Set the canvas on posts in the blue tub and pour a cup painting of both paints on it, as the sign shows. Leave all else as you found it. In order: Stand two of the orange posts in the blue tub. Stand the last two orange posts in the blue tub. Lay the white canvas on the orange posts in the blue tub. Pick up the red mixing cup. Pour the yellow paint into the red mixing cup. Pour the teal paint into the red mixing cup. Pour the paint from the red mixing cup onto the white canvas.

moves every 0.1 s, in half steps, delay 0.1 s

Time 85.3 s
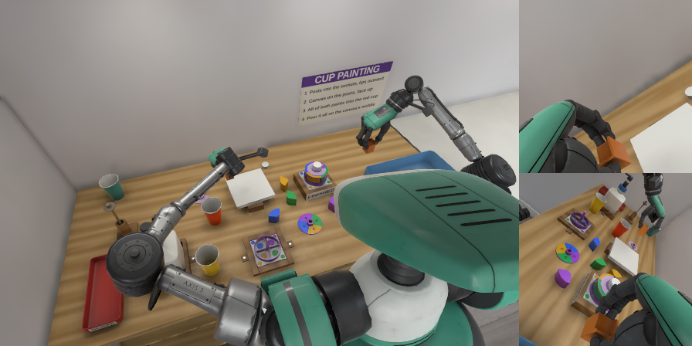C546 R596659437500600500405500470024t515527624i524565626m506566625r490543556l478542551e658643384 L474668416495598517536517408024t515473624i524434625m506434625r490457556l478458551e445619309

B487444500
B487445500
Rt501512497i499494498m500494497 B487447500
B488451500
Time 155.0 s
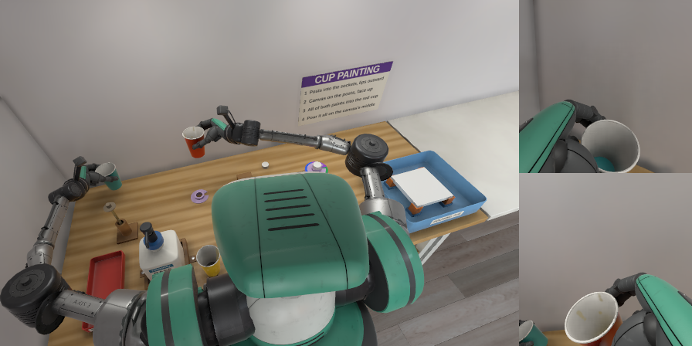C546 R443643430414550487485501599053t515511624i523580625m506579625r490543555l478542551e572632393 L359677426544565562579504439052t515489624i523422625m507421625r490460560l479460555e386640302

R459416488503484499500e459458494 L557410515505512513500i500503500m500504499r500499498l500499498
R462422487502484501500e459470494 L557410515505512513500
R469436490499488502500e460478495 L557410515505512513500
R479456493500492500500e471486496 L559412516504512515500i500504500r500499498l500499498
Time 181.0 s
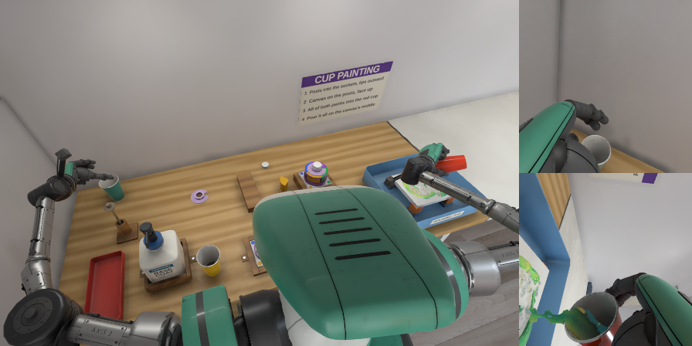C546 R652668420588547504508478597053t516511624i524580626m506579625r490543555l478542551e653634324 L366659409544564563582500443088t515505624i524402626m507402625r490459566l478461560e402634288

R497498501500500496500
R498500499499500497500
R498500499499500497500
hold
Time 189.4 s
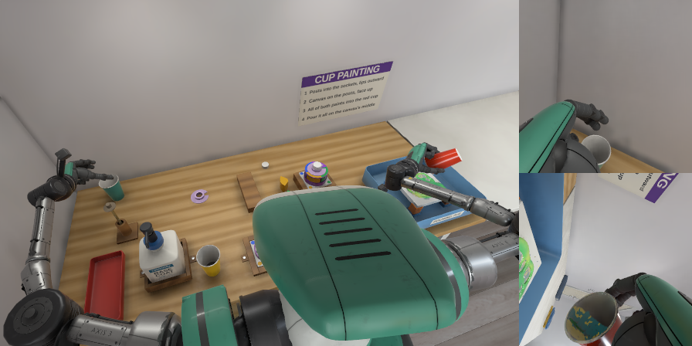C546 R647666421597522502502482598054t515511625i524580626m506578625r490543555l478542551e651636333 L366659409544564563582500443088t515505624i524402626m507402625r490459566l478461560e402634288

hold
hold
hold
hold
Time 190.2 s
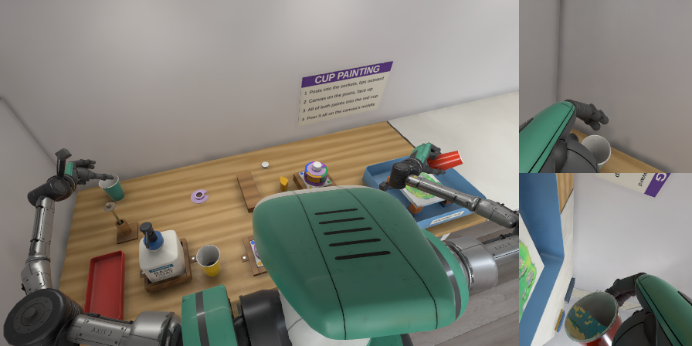C546 R648667421594534502505480598053t516511624i524580626m506578625r490543555l478542551e651635330 L366659409544564563582500443088t515505624i524402626m507402625r490459566l478461560e402634288

R532512493511500549500e509496442
R532514493512500552500e508498440
R531508494512498552500
R531502494512498552500
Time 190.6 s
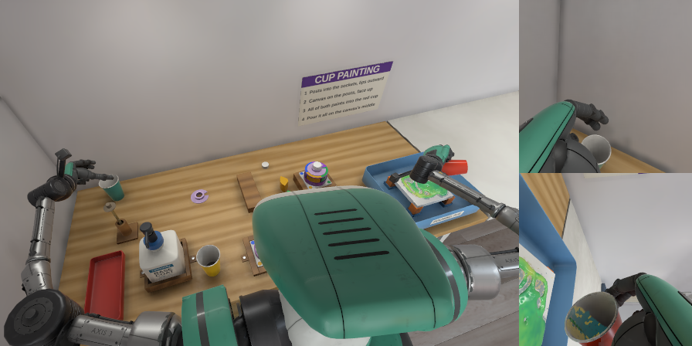C546 R655671420575566506514475596053t516511624i524580626m506578625r490543555l478542551e653634319 L366659409544564563582500443088t515505624i524402626m507402625r490459566l478461560e402634288

R528496493510500551500
R525488494511500549500
R524484496511500549500
R522486495512500552500
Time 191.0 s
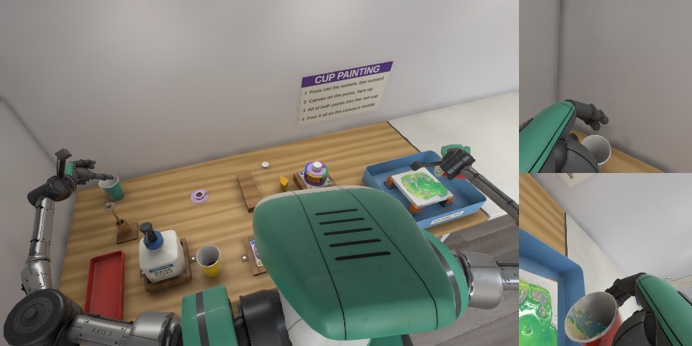C546 R660671418542590513525475594053t516511624i524580626m506578625r490543555l478542551e653635306 L366659409544564563582500443088t515505624i524402626m507402625r490459566l478461560e402634288

R518488495512498552500e497518472
R512490497510498551500e498522481
R508494497510500551500
R505496498512500550500
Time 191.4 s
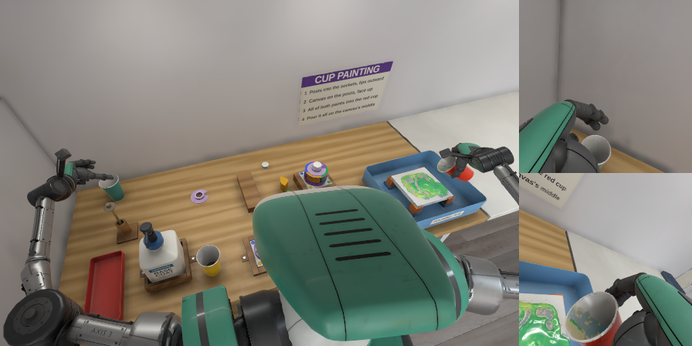C546 R661669418505598521534478592053t516511624i524580626m506578625r490543555l478542551e652639301 L366659409544564563582500443088t515505624i524402626m507402625r490459566l478461560e402634288

R504494500512500550500
R504496500510500551500
R503500499510500551500
R503498499512500552500
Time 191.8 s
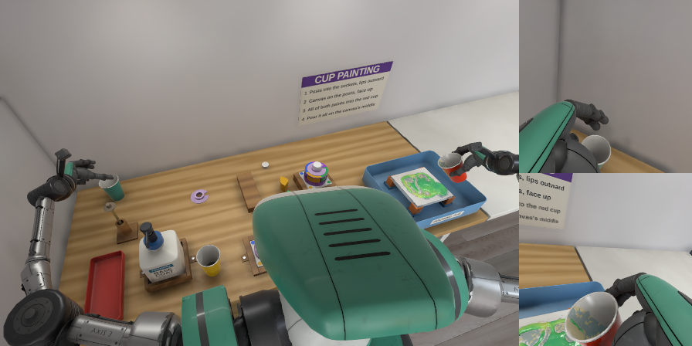C546 R661668418469590530541484590053t516511624i524580626m506578625r490543555l478542551e652643300 L366659409544564563582500443088t515505624i524402626m507402625r490459566l478461560e402634288

R502496501510498551500e497536505
R495492506509498548500
R469474525507496536500
R441458543503492521500
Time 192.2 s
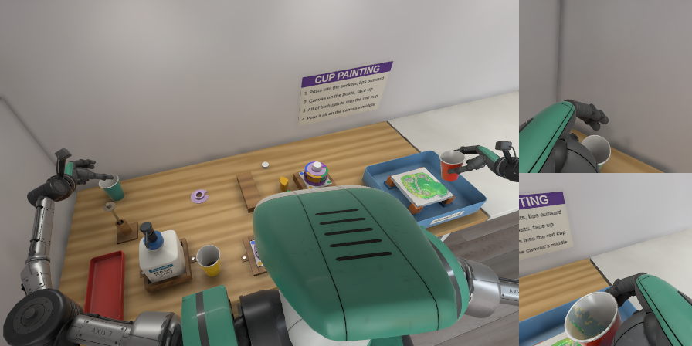C546 R659666420442574535544492589053t516511624i524580626m506578625r490543555l478542551e652648301 L366659409544564563582500443088t515505624i524402626m507402625r490459566l478461560e402634288

R417460546501490512500
R405474540499490506500
R399488533498490504500
R396494529499490502500e502492529
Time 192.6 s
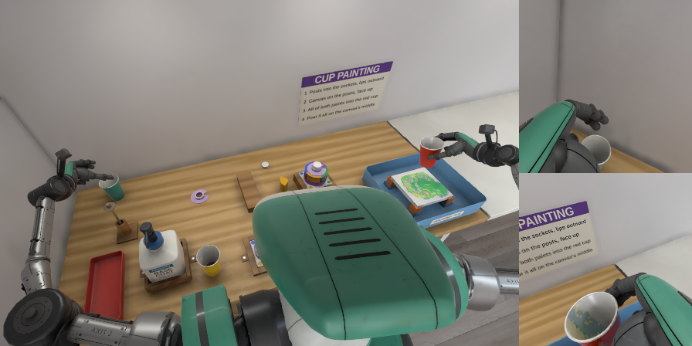C546 R637659430433568530537495593053t516511624i524580626m506578625r490543555l478542551e653645310 L366659409544564563582500443088t515505624i524402626m507402625r490459566l478461560e402634288

R395498527501490503500
R394498529500490504500t499508500
R394500529500488504500
R395500527500488504500
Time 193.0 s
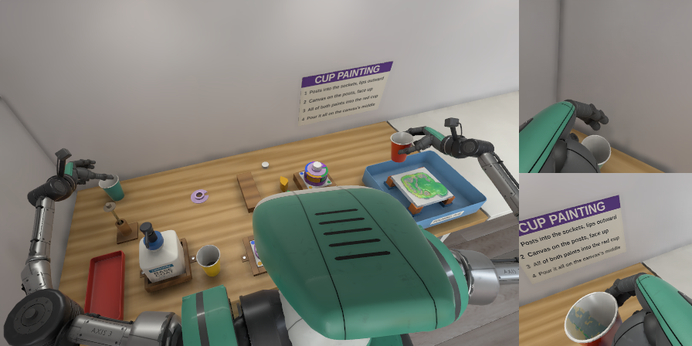C546 R617659435430567525531496595054t515511624i524580626m506578625r490543555l478542551e653643316 L366659409544564563582500443088t515505624i524402626m507402625r490459566l478461560e402634288

R397500528498490504500
R395498527498490504500
R395498527501490503500
R394498529501490503500
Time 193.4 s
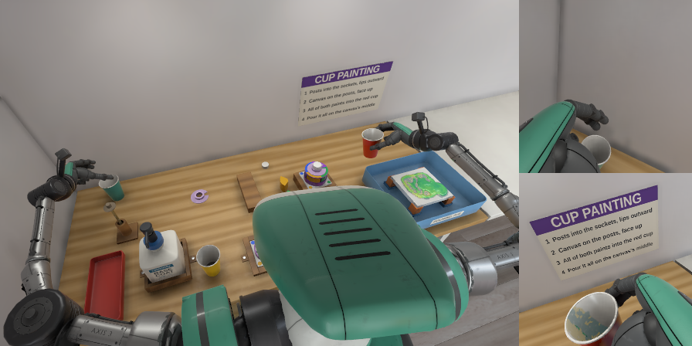C546 R591659442426565518522498598054t515511625i524580626m506578625r490543555l478542551e651639331 L366659409544564563582500443088t515505624i524402626m507402625r490459566l478461560e402634288

R394498529500490504500t501509499
R395498527500490504500
R396500520499488502500
R395498513499488502500
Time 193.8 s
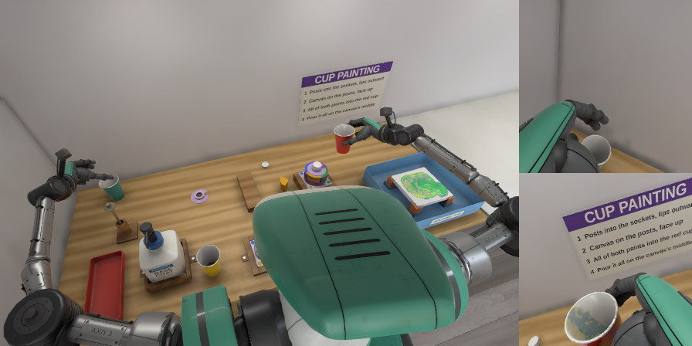C546 R570659447423563512515499599053t515511624i524580626m506578625r490543555l478542551e647638342 L366659409544564563582500443088t515505624i524402626m507402625r490459566l478461560e402634288

R394498502500490504500e471486553
R394498491500490504500e470482546
R395498478500490504500
R396502468500488504500
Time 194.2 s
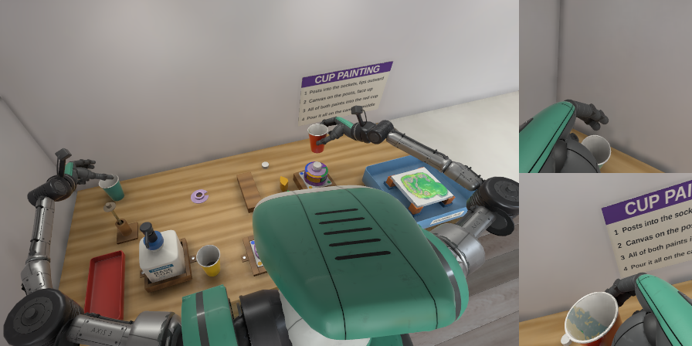C546 R544659446420560504505500600053t515511624i524580626m506578625r490543555l478542551e639634357 L366659409544564563582500443088t515505624i524402626m507402625r490459566l478461560e402634288

R400500459500488504500
R405498452498490504500
R407500448498490504500
R412500451500490504500
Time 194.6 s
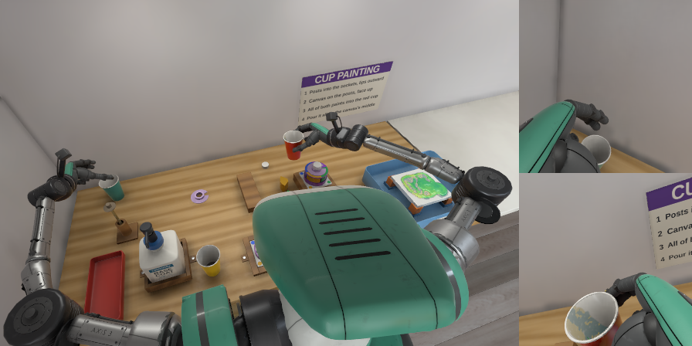C546 R525659438419558498498500600053t515511624i524580626m506578625r490543555l478542551e634634362 L366659409544564563582500443088t515505624i524402626m507402625r490459566l478461560e402634288

R445500470501494503500e477492520
R483500490
hold
hold
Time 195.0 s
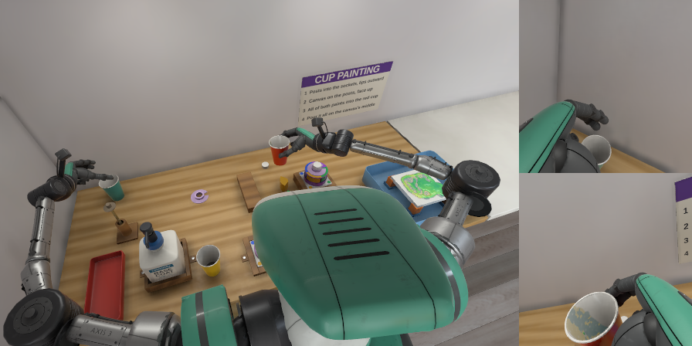C546 R515659432418557495494500600053t515511624i524580626m506578625r490543555l478542551e629633367 L366659409544564563582500443088t515505624i524402626m507402625r490459566l478461560e402634288

hold
R500500500
R498500499
R472500485499496502500
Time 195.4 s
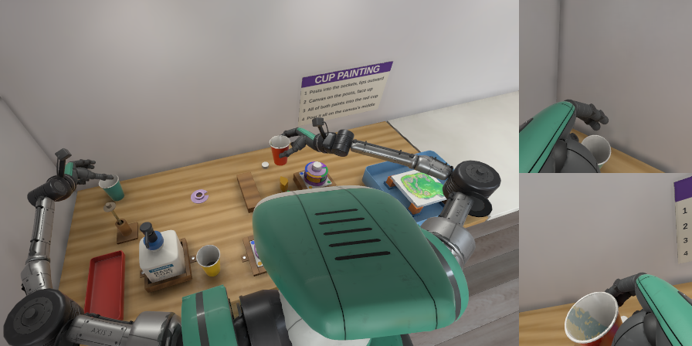C546 R515659432418557495494500600053t515511624i524580626m506578625r490543555l478542551e630633367 L366659409544564563582500443088t515505624i524402626m507402625r490459566l478461560e402634288

R433500463499492502500
R408500451499490502500
R401500448501490503500
R403500447500488504500e439500538
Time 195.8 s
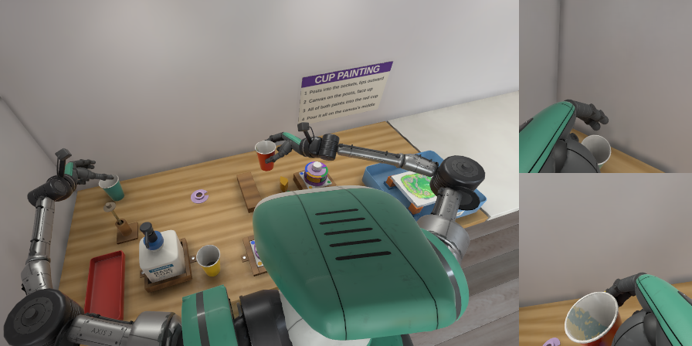C546 R498659423418556489487500599053t515511624i524580626m506578625r490543555l478542551e620634374 L366659409544564563582500443088t515505624i524402626m507402625r490459566l478461560e402634288

R405498448500488504500e438500535
R405500448498490504500e434504534
R405506448498490504500e429510531
R410516448500490504500e431518526
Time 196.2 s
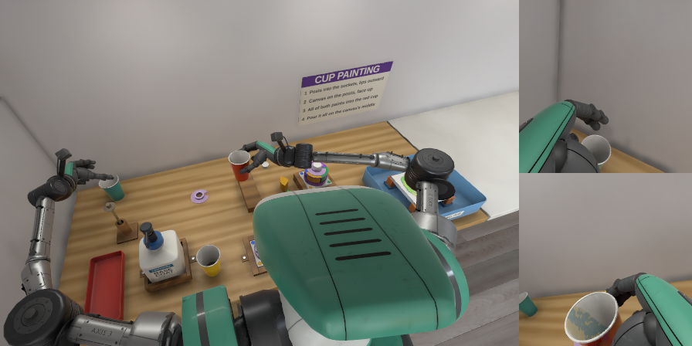C546 R477659412417553482479501598053t515511624i524580626m506578625r490543555l478542551e605634382 L366659409544564563582500443088t515505624i524402626m507402625r490459566l478461560e402634288

R416534448500490504500t502509500e431530521
R432558451501492503500
R449580457499494502500
R462590463499494502500
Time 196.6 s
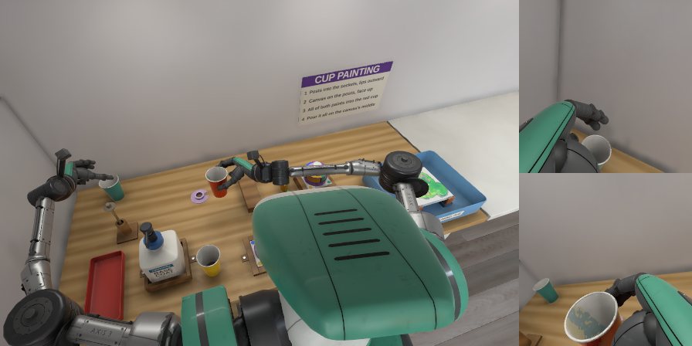C546 R461671401417551476473500596053t516511625i524580626m506578625r490543555l478542551e592644385 L366659409544564563582500443088t515505624i524402626m507402625r490459566l478461560e402634288

R472594465501494503500e472570494
R481586474e481560489
R490572484
R496558494t499509499i499495499
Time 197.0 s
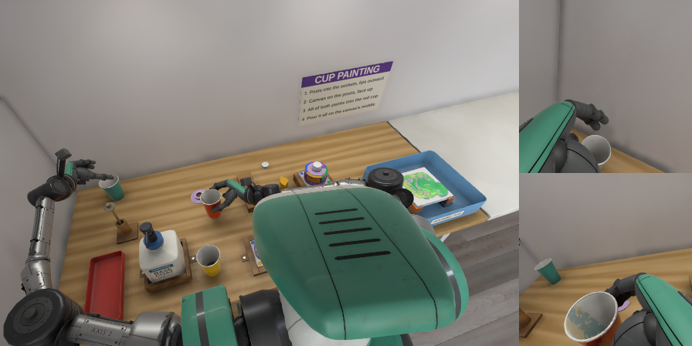C546 R456690395418550474470500595053t517511625i524580626m506578625r490543555l478542551e588657383 L366659409544564563582500443088t515505624i524402626m507402625r490459566l478461560e402633288

R499548497
R502528501
R502510501
R502504501498500499500
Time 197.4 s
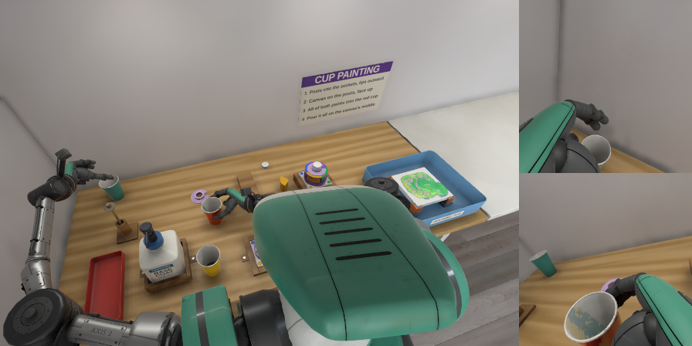C546 R456696395417550474470499595053t516511624i523580625m507578625r490543555l478542551e587662382 L366659409544564563582500443088t515505624i524402626m507402625r490459566l478461560e402634288

hold
hold
R502502501500500500500
hold
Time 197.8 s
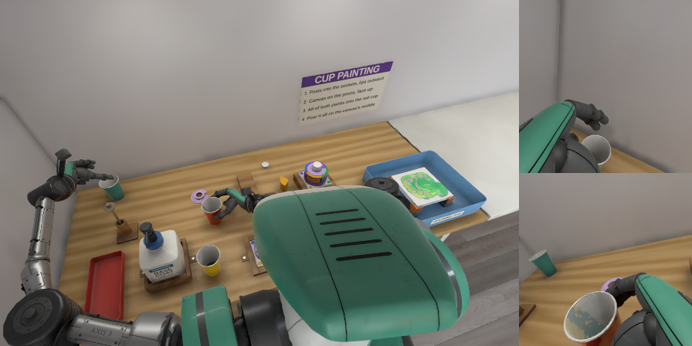C546 R456696395417550474470500595053t516511624i523580625m507578625r490543555l478542551e587662382 L366659409544564563582500443088t515505624i524402626m507402625r490459566l478461560e402634288

Rt499506500i500497500m500497499
Rt500501500i500499500m500499500
Rt500499500i500501500m500501500
R504500502t500499500i500502500m500502500
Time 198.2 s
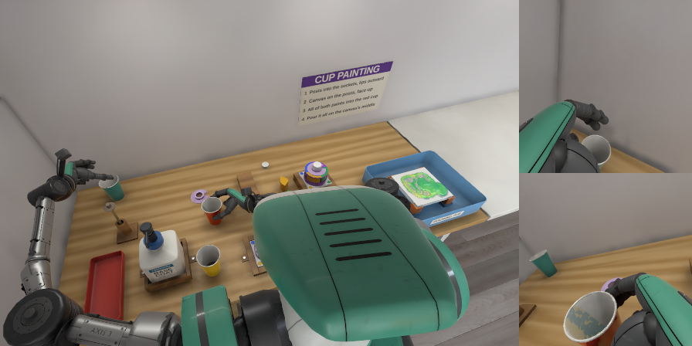C546 R456696395417550474470500595055t517510624i524581625m507579625r490543555l478542551e587662381 L366659409544564563582500443088t515505624i524402626m507402625r490459566l478461560e402634288

R504498502t500498500i500502500m500502500
R504496500t500498500i500503500m500503500
R504496500t499494500i500506500m500508500r500499502l500499501
R504496502t499489500i500511500m500513500r501496504l501497503
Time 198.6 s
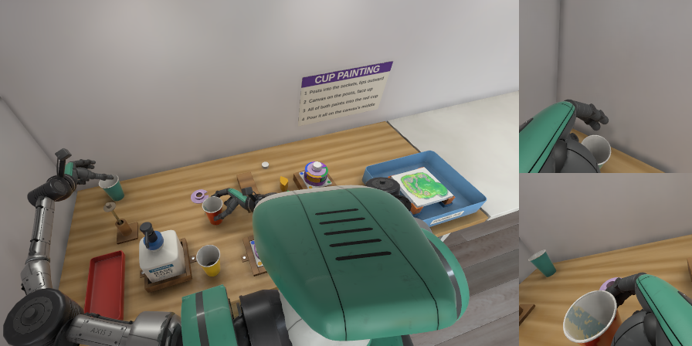C546 R457696395417550474470500595063t516507624i524585625m507583625r490543556l478541551e588662381 L366659409544564563582500443088t515505624i524402626m507402625r490459566l478461560e402634288

R508492502t499488500i500513500m500515500r500499505l501498505
R520484505r500499503
R536472512r500501504l500500502e535470505
R560456519r500500504l500500502e556452504
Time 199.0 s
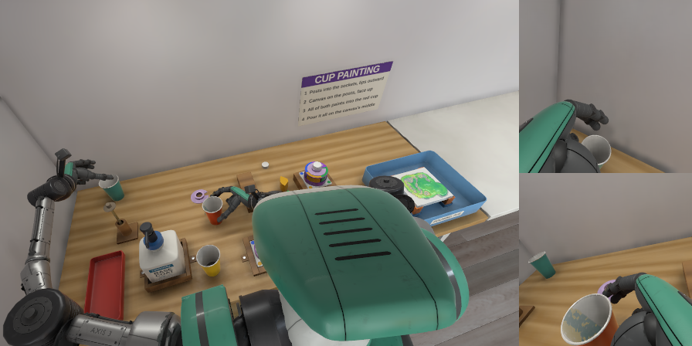C546 R460694396417550474470500595088t515495624i524597625m507598625r490541561l479539556e590661382 L366659409544564563582500443088t515505624i524402626m507402625r490459566l478461560e402634288

R567440522
R551422514m499500500r500500502l500500502
R528414506r500500502
R510426502r500499501l501500502e512442503
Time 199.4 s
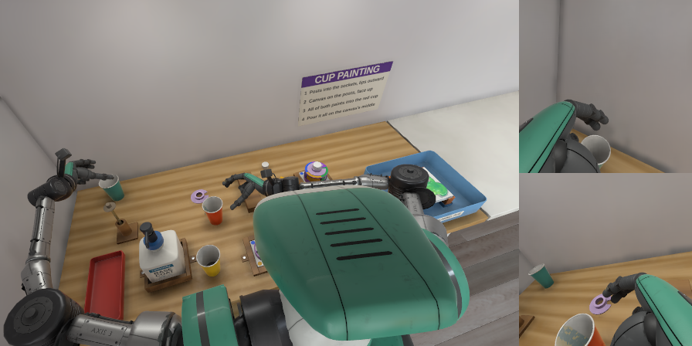C546 R472679400417550474470500595089t515495624i524598625m506598625r490541565l478539558e602650382 L366658409544564563582500443088t515505624i524402626m507402625r490459566l478461560e402634288

R500448500r500499501
R500474500
hold
hold
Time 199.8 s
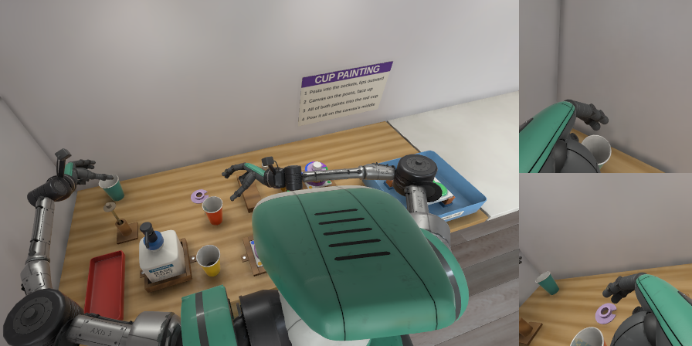C546 R473670400417550474470500595089t515495624i524598625m506598625r490540566l479539559e604641382 L366659409544564563582500443088t515505624i524402626m507402625r490459566l478461560e402634288

hold
hold
hold
R500500500
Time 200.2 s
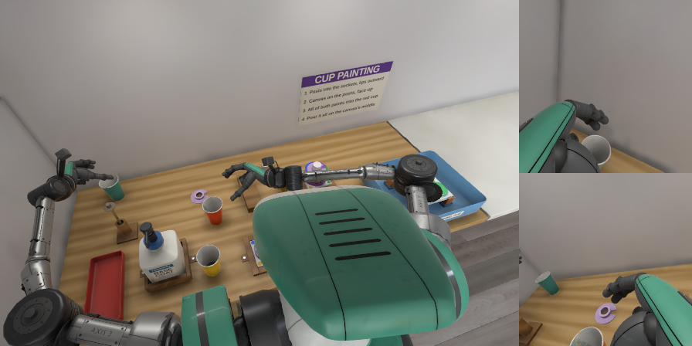C546 R473670400417550474470500595089t515495624i524598625m506598625r490540566l479539559e604641382 L366659409544564563582500443088t515505624i524402626m507402625r490459566l478461560e402634288

hold
hold
hold
hold
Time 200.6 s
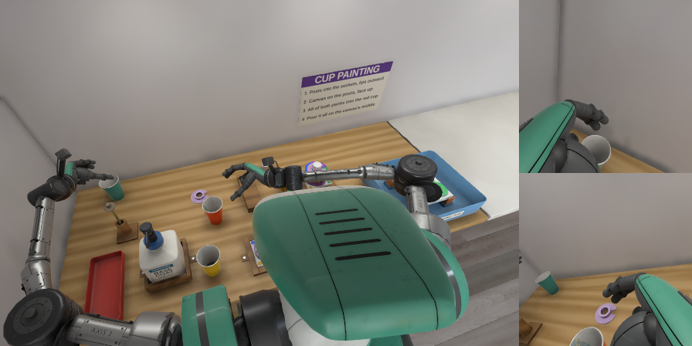C546 R473670400417550474470500595089t515495624i524598625m506598625r490540566l479539559e604641382 L366659409544564563582500443088t515505624i524402626m507402625r490459566l478461560e402634288

hold
hold
hold
hold
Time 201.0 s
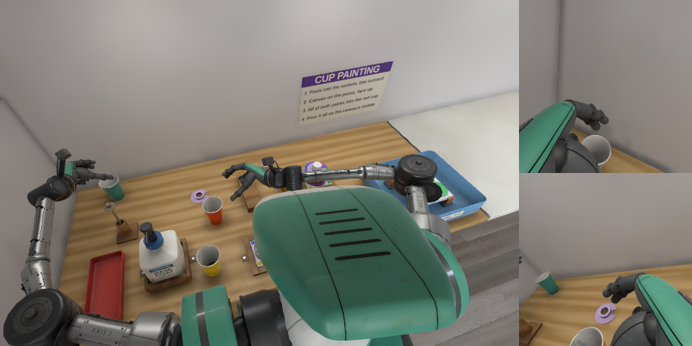C546 R473670400417550474470500595089t515495624i524598625m506598625r490540566l479539559e604641382 L366659409544564563582500443088t515505624i524402626m507402625r490459566l478461560e402634288

hold
hold
hold
hold
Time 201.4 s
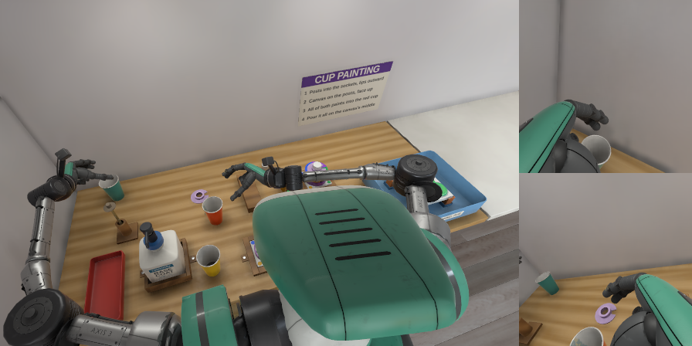C546 R473670400417550474470500595089t515495624i524598625m506598625r490540566l479539559e604641382 L366659409544564563582500443088t515505624i524402626m507402625r490459566l478461560e402634288

done
